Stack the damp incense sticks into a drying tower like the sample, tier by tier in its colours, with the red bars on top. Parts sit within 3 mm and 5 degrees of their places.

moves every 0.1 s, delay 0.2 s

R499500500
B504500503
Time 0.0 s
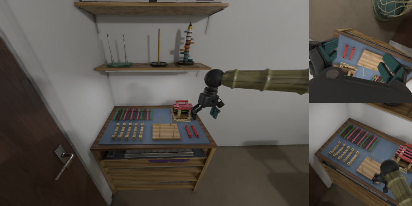C530 R571597371500600500401500488112e660524290

B516500512
B531501523
B544501533
B552502538
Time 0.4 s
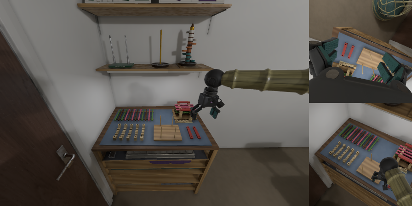C530 R571596372499600501401500488112e661524289

R498499500 B557502542
B555502540
B549502536
B538501529
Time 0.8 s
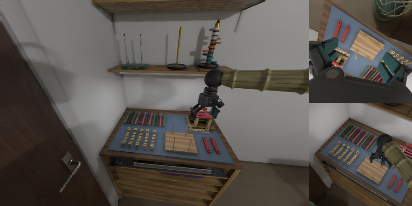C530 R571597371500600500401500488112e661524285

B525501517
R501497495
hold
hold
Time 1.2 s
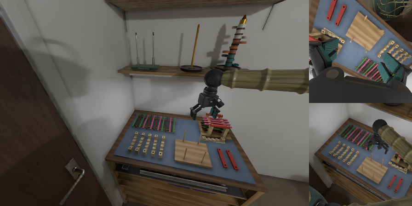C531 R571597371500600499401500488112e660524289

hold
hold
hold
hold
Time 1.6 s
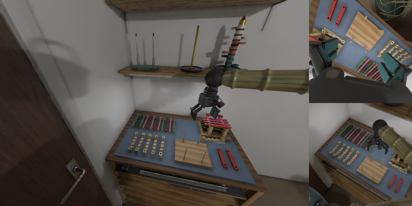C530 R571597371500600500401500488112e660524290

R492504500 B500500500
R482510503
R470518504500501500500
R461524504500503500460e474486529
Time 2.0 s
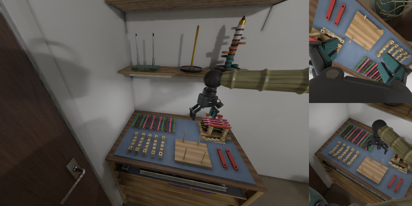C530 R569598372500600500401500489112e659523291

R458527504500504500460e470487534
R457528505500505500460e467488535
R457528506501505500460e466490535
R457529505501505501460e464493535
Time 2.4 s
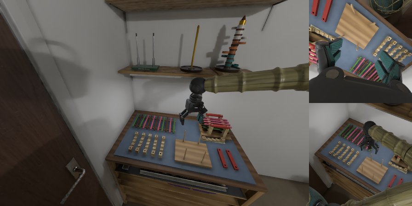C530 R553609373500600500400500493086e648517303

R457530505500505501474e462494535
R458530505500505501500e461497535
R458530505501505500500e460499534
R458530505501505500500e459502533
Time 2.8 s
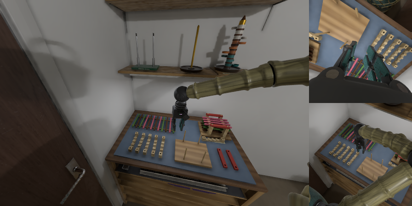C530 R535621375500600499400500500032e632513318

R459530505501505501500e459504531
R460531505501505501500e458506530
R460532505500506501500e457509530
R462533505500505501500e458511528
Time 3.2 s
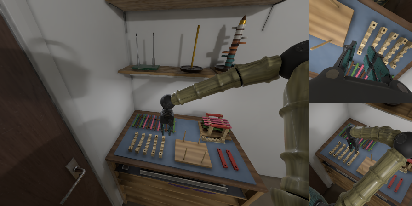C530 R517634377501600500400501508032e614514333

R468531504501504500500e463513524
R475528503501504500500e470512519
R486522502
R495516502
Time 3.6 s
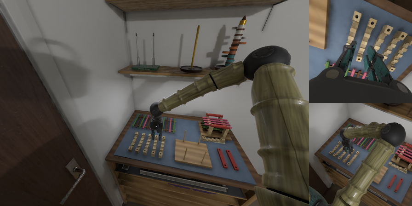C530 R502648378501600500401501515032e596518344

R500511500
R500507500
hold
hold
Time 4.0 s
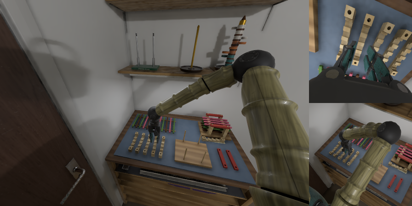C530 R500655379500600500401500516032e589521348

hold
hold
R500507497
R500514494500501500500e497506504
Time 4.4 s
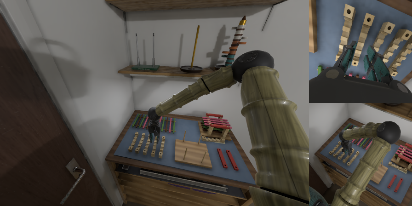C530 R500656379500600500401500516032e589522349

R500520494e496510506
R500522497e494512508
R500519499
R499513500
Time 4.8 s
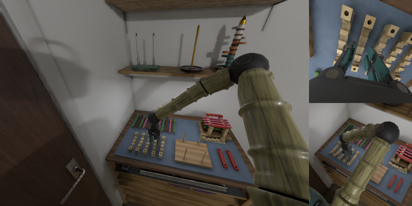C530 R500662377500600500401500517032e588524350

R499509499
R500505499
R500502500
hold
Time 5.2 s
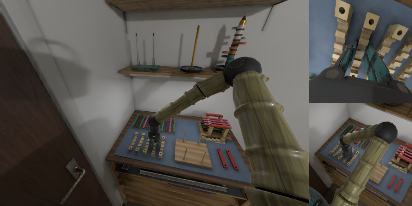C530 R500668377500600500401500517032e585527353

R500500500500500500486
hold
hold
hold
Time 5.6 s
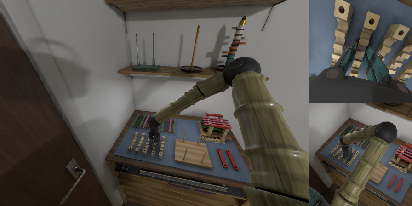C530 R500668377500600500401500517022e585527353

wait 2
R500490500
R500479499e508489492
R503464498e516483486
R509455498e523478481
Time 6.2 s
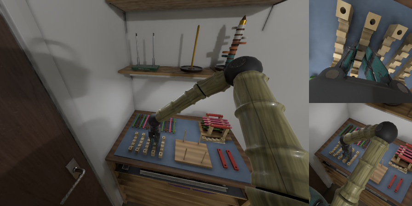C530 R500665377500600500401500517022e586526352

R517452497e531476476
R525456494e536479473
R532461493e540483471
R538466492500501500500e543487470
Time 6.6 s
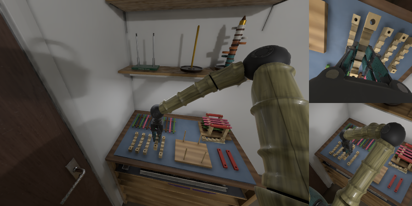C530 R505647376500600501401500517022e595518344

R543472491e545491468
R545477491e545496467
R547482490e545501467
R549485490499501499500e546504466
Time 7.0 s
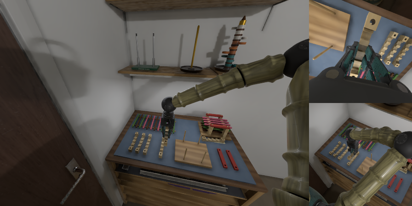C530 R522633373499600501402499518022e614512331

R550488490e545507465
R550491490e543510464
R551494489e543514462
R551497489e543518461
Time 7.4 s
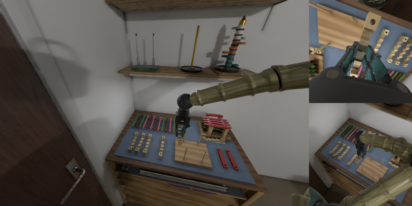C530 R543627369499600501402499519022e634514316

R551499489e541522461
R550501490499501499500e539525462
R544504491e533526467
R536507493
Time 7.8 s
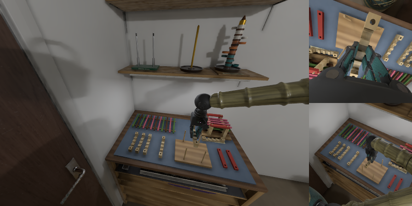C530 R565625365499600501402499519022e654521299

R521510496
R509512498
R502510500
R500507500
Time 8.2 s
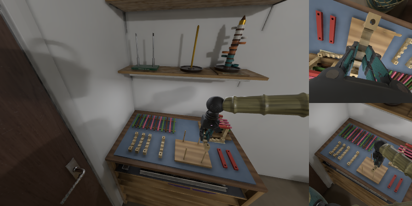C530 R578628362499600500402500520022e665531288

hold
hold
R499500500
hold
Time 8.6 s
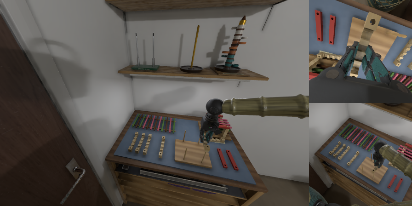C530 R579631362500600500402500520022e665532289

hold
hold
R501502500
R502506499
R501508499
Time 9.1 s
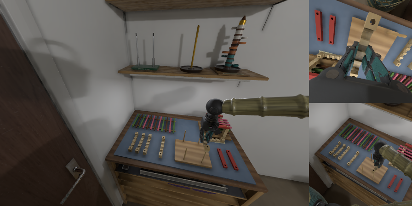C530 R579631362500600500402500520022e665532289

R500511500e502506503
R500519500
R500528500
R499536500e497509514
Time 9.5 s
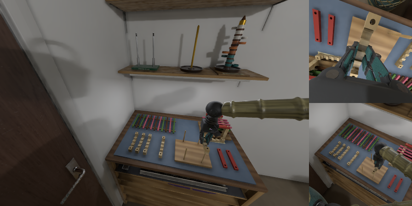C530 R579636362500600500402500519022e665533290

R499541500e496511517
R500539500e496510516
R500533500e497509514
R499524500
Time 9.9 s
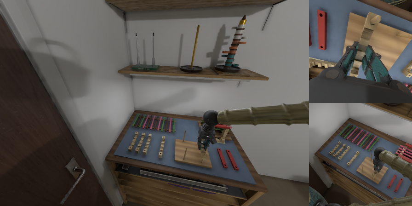C530 R579652362500600499402500519022e663536296

R499516499
R500509499
R500505500
R500502501
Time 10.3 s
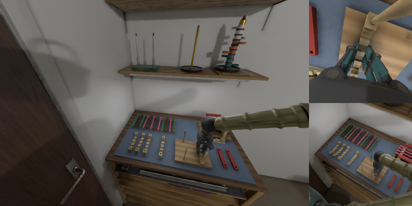C530 R579662362500600500402500519022e662539301

R499501500
hold
hold
R500499500500500500510
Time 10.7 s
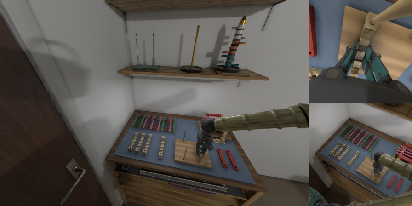C530 R579663362500600500402500520022e661540302

R500500500500500500507
hold
hold
R499499500
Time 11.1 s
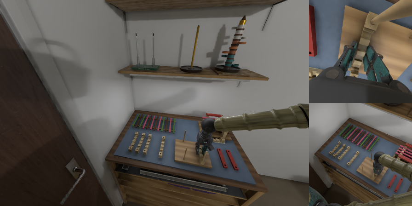C530 R579663362500600500402500519029e661540302

hold
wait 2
R500490499
R499478499
R497463499e506492483
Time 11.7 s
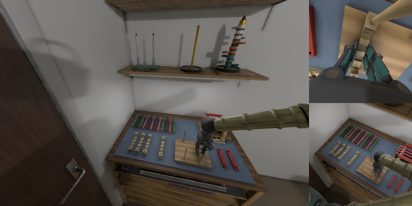C530 R579663362500600500402500519029e661540302

R493455500500501500503e504489484
R476464504e487479506
R457478508e469471530
R446491511e458472543
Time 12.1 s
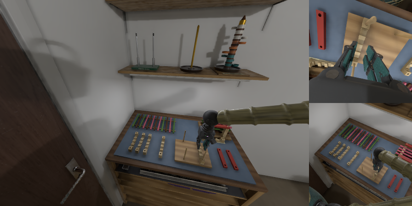C530 R577647363500600501402499520031e663536296

R443495512e455476544
R444498510e454482543
R445501510500501501500e453486541
R445504511e452490540
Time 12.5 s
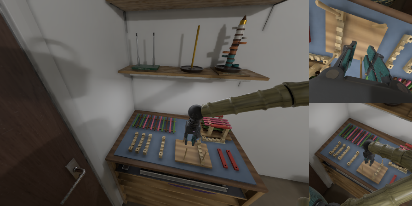C530 R555643366501600500402501520032e647524311

R445506511e452493537
R445508511e451497536
R448510510e452501533
R456514509501501500500e458505529
